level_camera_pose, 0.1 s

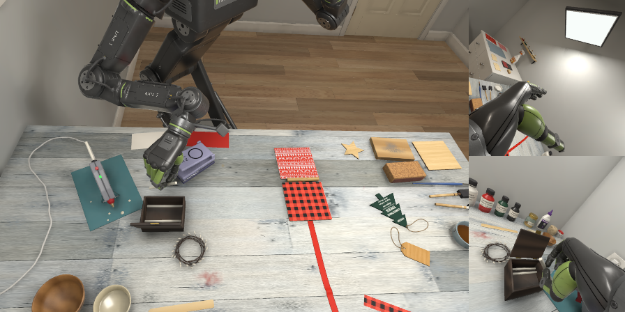R -124 652 394, -13 93 -34, -49 -36 -80, 0, tips 17 36 106, 19 53 108, 6 44 66, -10 42 60, -22 41 54. L 307 227 711, -32 -4 -95, -95 1 32, 96, tips 15 12 123, 21 -106 124, 4 -106 125, -13 -107 122, -28 -104 102. Camera 1524, 6 79 61, 100 -8 0
R469663349487593466451464420000t500500500i500500500m500500500r500500500l500500500 L577557428468496405405501532096t500500500i500500500m500500500r500500500l500500500

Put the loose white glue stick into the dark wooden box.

R464663345488594467439467428000t500503499i500497499l501500500
